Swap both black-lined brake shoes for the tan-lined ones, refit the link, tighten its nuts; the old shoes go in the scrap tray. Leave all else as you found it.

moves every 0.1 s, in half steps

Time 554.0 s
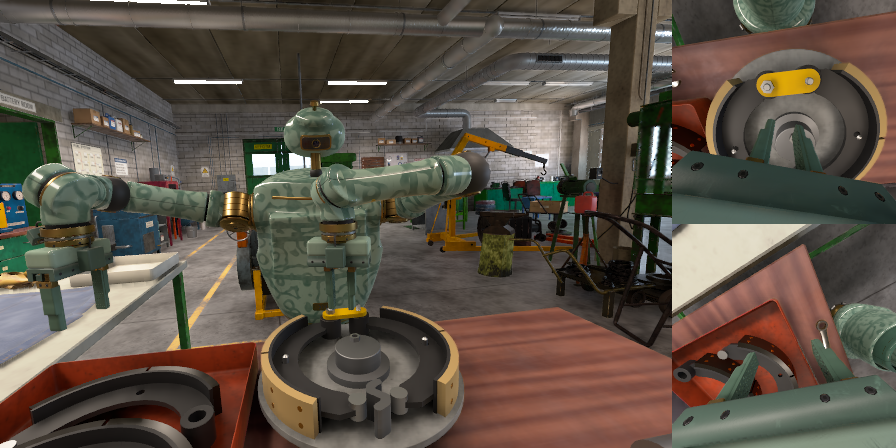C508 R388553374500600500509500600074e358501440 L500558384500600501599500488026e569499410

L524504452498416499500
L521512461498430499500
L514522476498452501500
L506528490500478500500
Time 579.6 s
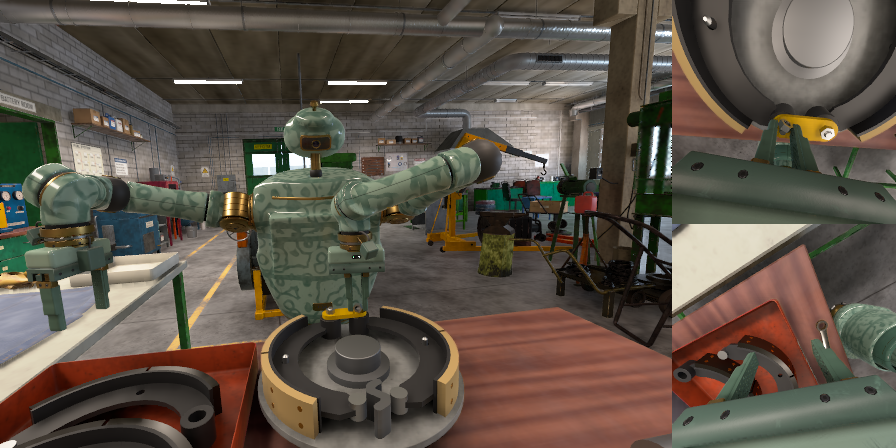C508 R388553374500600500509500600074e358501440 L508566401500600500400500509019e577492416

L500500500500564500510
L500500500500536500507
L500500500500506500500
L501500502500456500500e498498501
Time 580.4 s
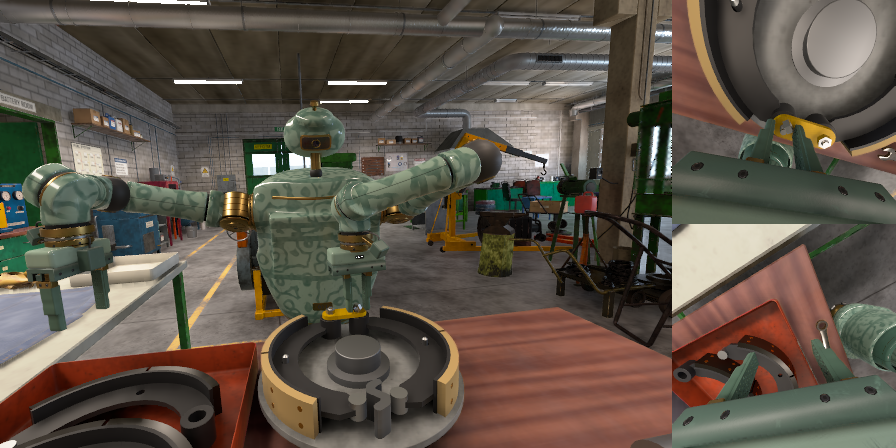C508 R388553374500600500509500600074e358501440 L508566401500600500406500466026e577492416

L499500502500386500500
L501500502500386500500
L500500500498386501500
L500500500500386500500
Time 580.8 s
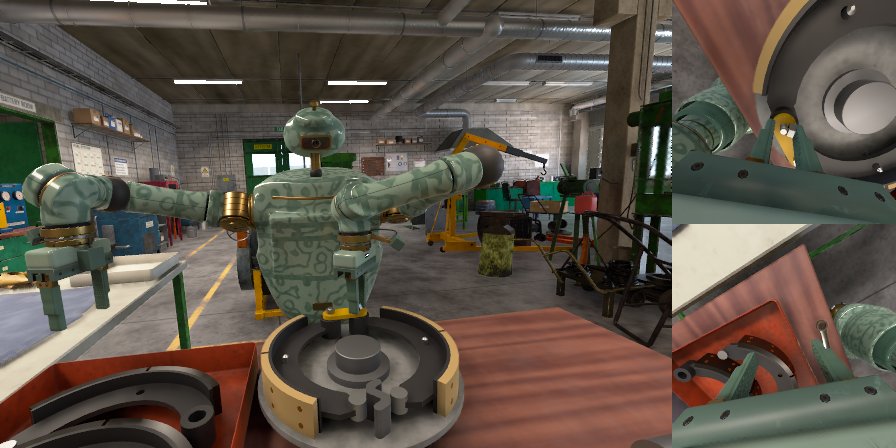C508 R388553374500600500509500600074e358501440 L508566401499600500463500407026e578495415

L501500502500388500500
L501500502499388498500
L502500501499386498500e499506498
L500500500500386500500
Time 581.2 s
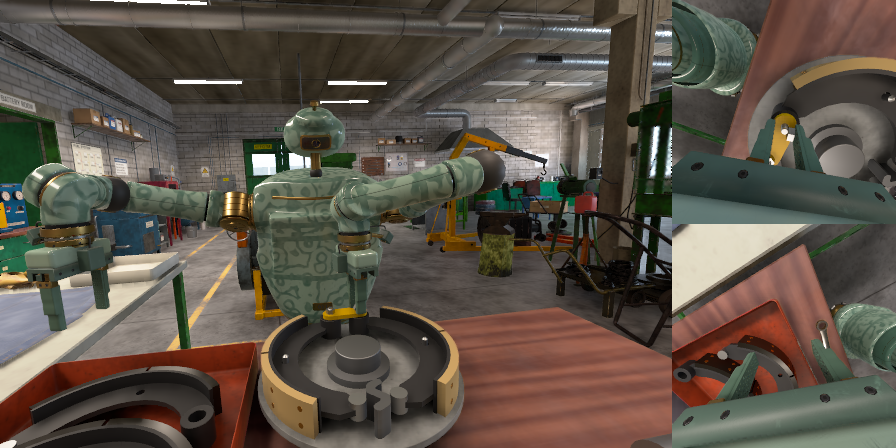C508 R388553374500600500509500600074e358501440 L508566401500600500544500410026e578497414

L501500502500386500500
L501500502500386500500
L501500502499388498500
L499500502500388500500
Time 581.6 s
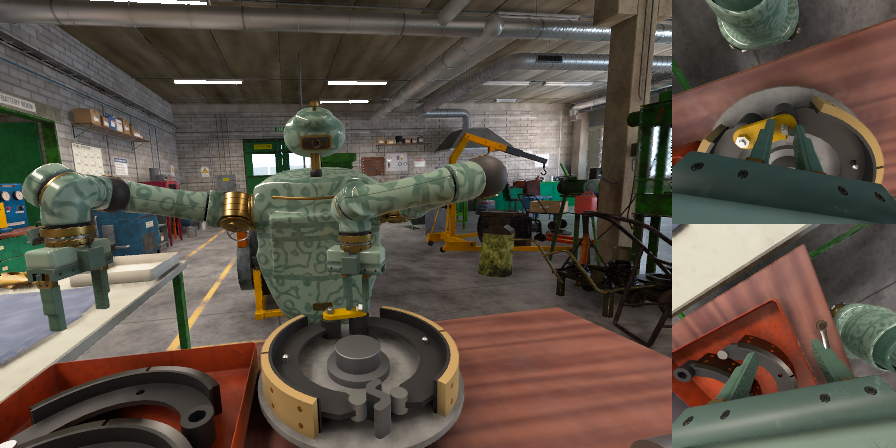C508 R388553374500600500509500600074e358501440 L508566401500600501596501473026e579501414

L498500501498386501500
L499500502500386500500
L499500502500388500500
L500500500500388500500
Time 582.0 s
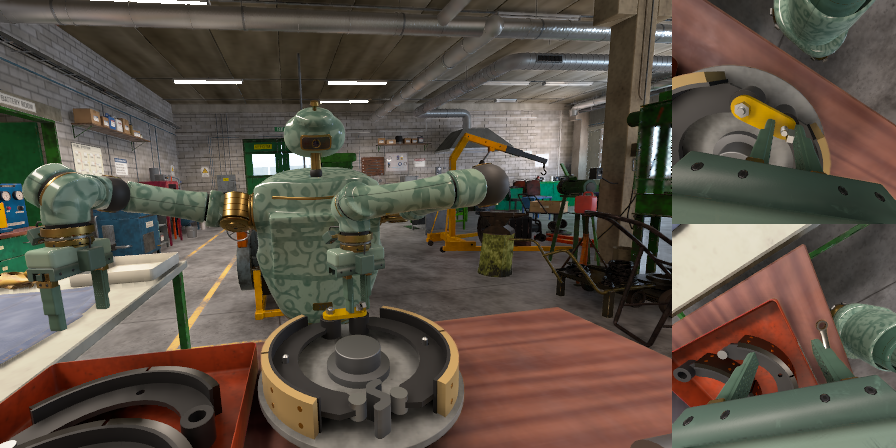C508 R388553374500600500509500600074e358501440 L508566401499600500585500553026e580505413

L500500500499386498500
L500500500499386498500
L500500500500390500500
L500500500500410500500
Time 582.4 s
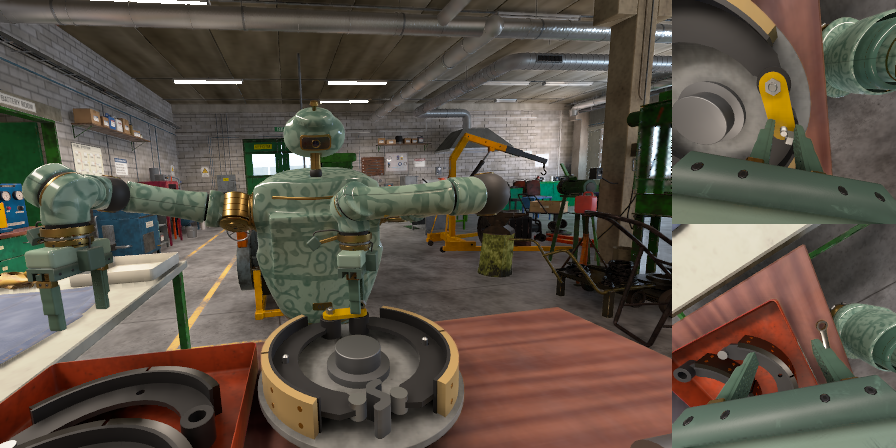C508 R388553374500600500509500600074e358501440 L508566401499600500518500598026e580510412

L501500502500436500474
L501500502500466500500
L501500498498486499500
hold
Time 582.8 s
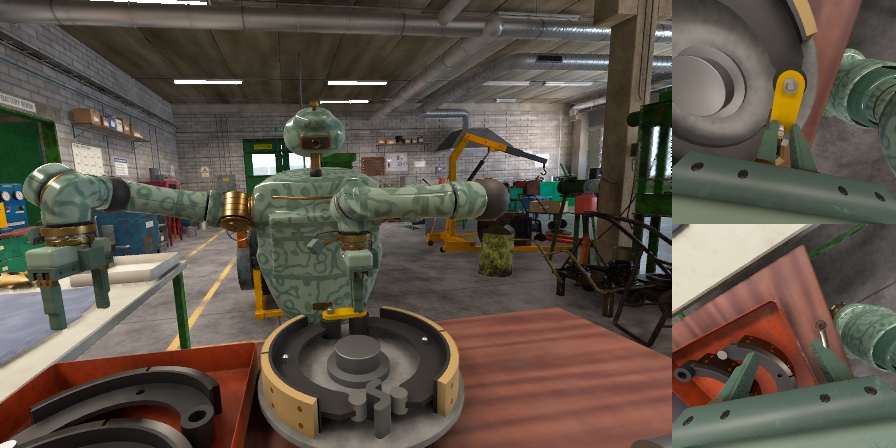C508 R388553374500600500509500600074e358501440 L507566402499600501487499599016e580512412

hold
hold
hold
hold
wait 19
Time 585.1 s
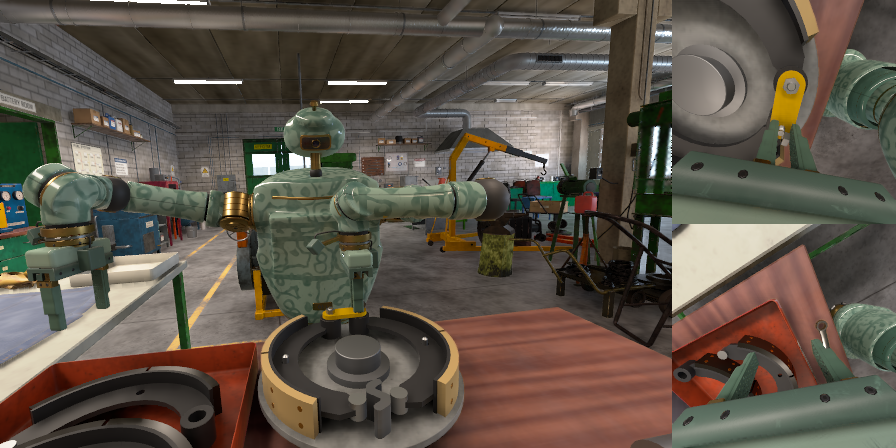C508 R388553374500600500509500600074e358501440 L507566402500600500487500599016e580512412

L503500495500548500500
L503500495500594500500
L500500494500614500500
L498500494501616502500
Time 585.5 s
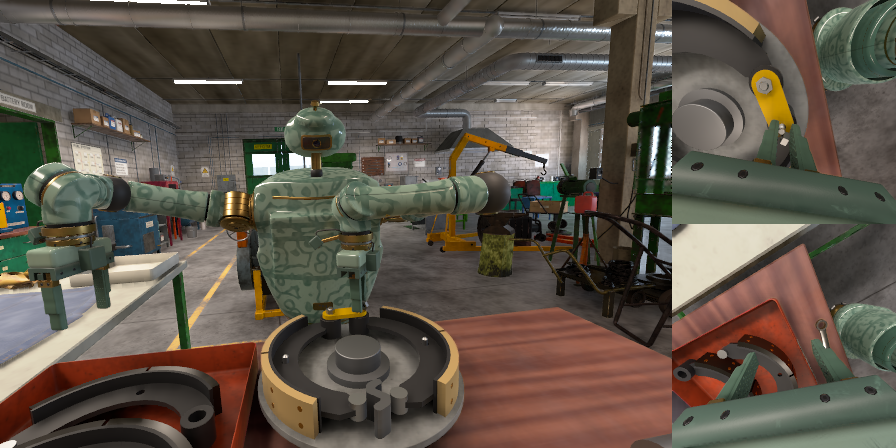C508 R388553374500600500509500600074e358501440 L509566401500600501548499588016e580509413

L495500495501616502500
L493500498501618502500
L492500500501618502500
L491500505500618500500
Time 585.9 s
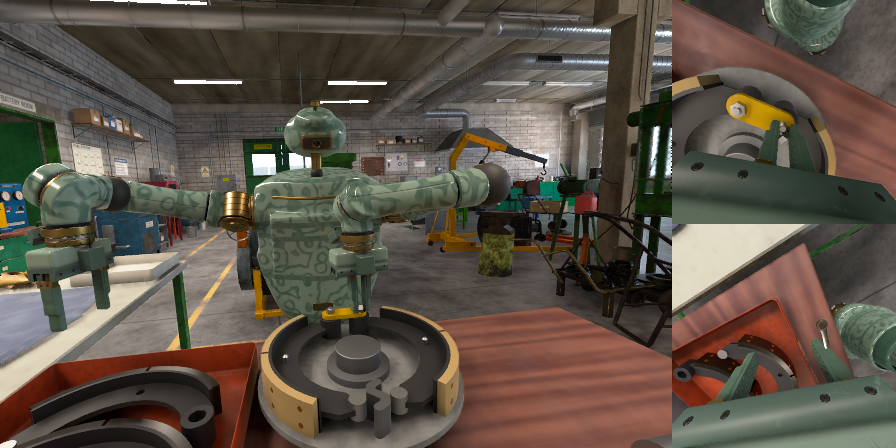C508 R388553374500600500509500600074e358501440 L509566400499600500597501523012e580504413

L489500507500618500500
L496500509502612499500
L501498502500472500500
hold
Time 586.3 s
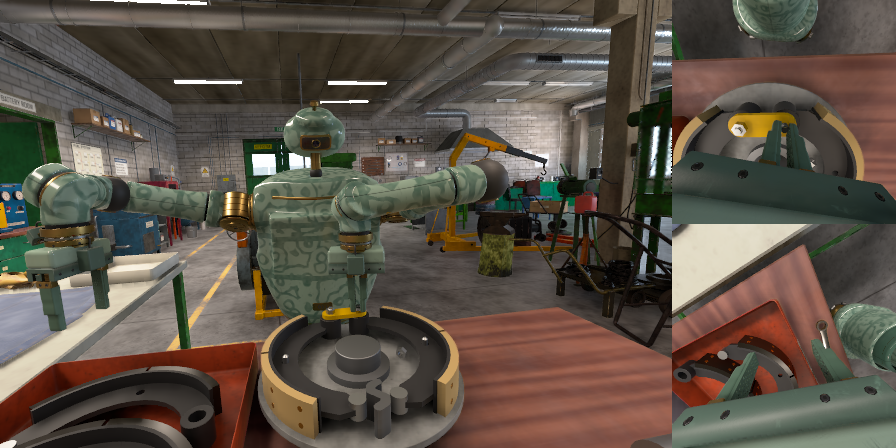C508 R388553374500600500509500600074e358501440 L508566400499600499600501501009e580502414

hold
hold
hold
hold
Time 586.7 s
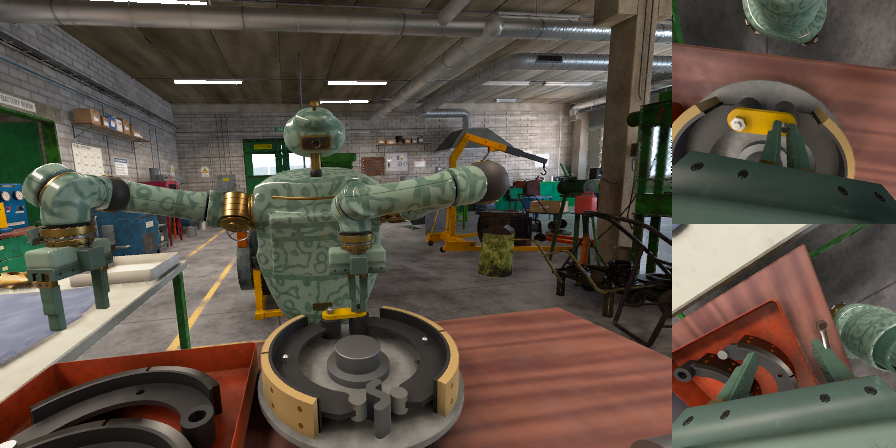C508 R388553374500600500509500600074e358501440 L508566400499600500600501503009e580503414

L501498502499540498500
L501498502499584498500
L501498502499606498500
L501498502500474500500
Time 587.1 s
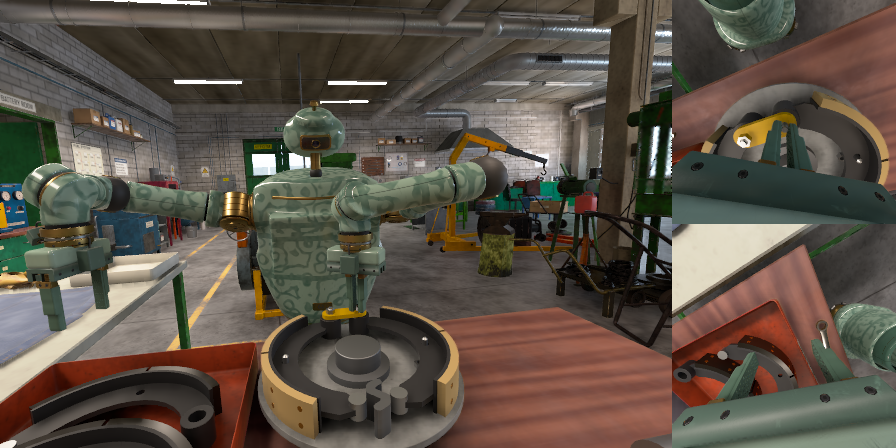C508 R388553374500600500509500600074e358501440 L507566400499600498590500457009e580501414

L502498501502430499500
hold
hold
hold
L501498502499544498500
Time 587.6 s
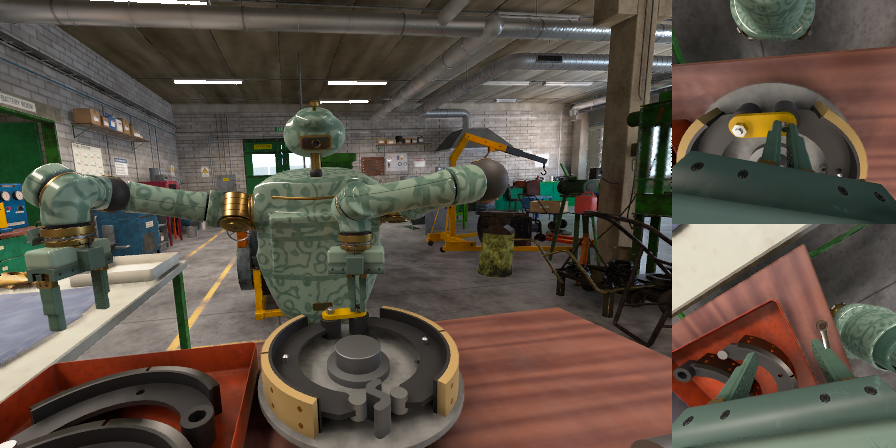C508 R388553374500600500509500600074e358501440 L508566400499600499599501485009e580502414

L501498502499590498500
L501498502500500500500
hold
hold
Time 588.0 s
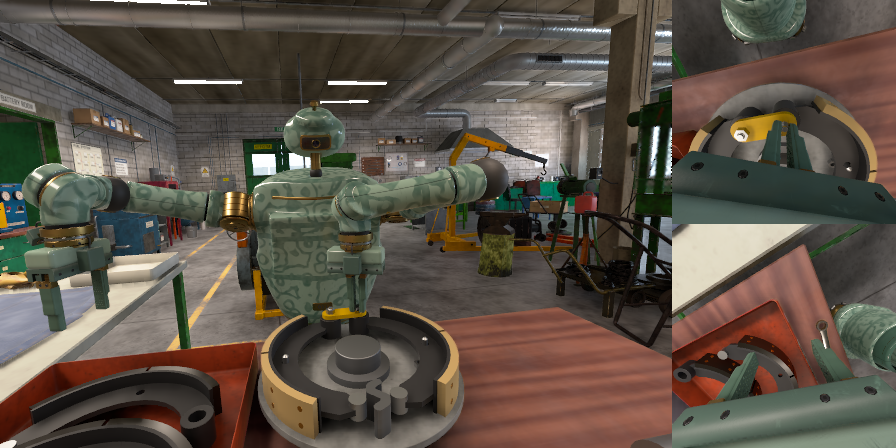C508 R388553374500600500509500600074e358501440 L508566400499600498596501473009e580502414

hold
hold
L501498502500504500500
L501498502499542498500
L501498502499588498500
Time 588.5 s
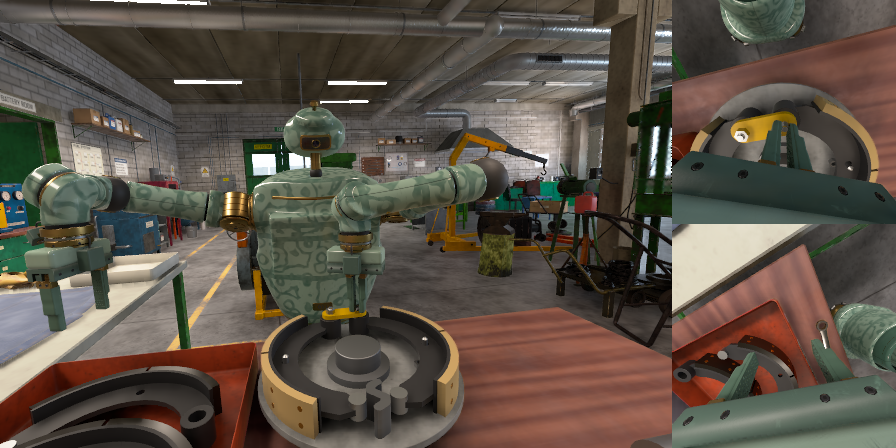C508 R388553374500600500509500600074e358501440 L507566400499600498593501464009e580501414

L502498501500478500500
hold
hold
hold
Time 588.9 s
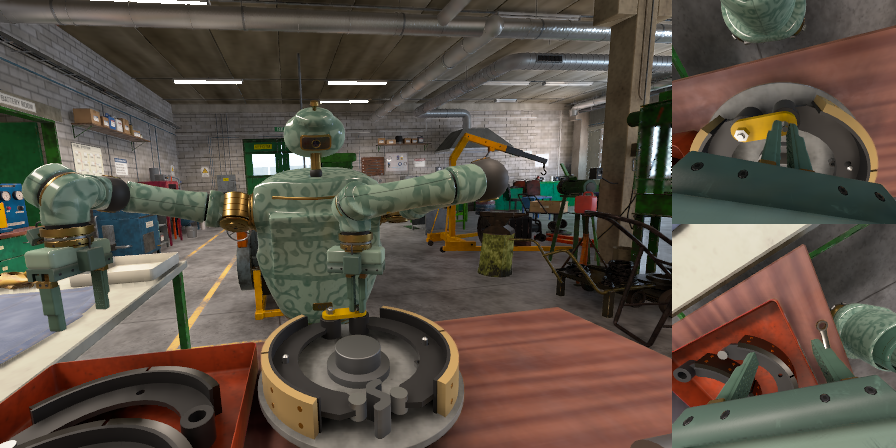C508 R388553374500600500509500600074e358501440 L508566400498600498596501471009e580502414

hold
L501498502502542499500
L501498502501588498500
L502498501499610498500
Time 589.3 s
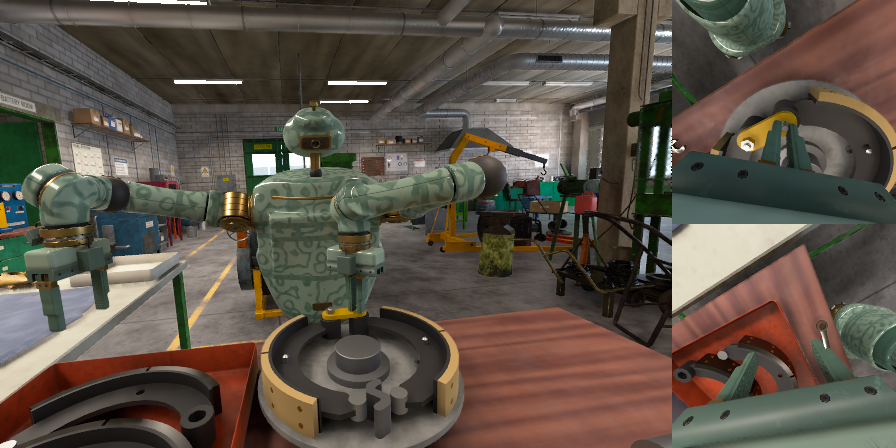C508 R387553374500600500509500600074e358501440 L507566400498600499577501437009e579501414

L502498501499460502500
hold
hold
hold
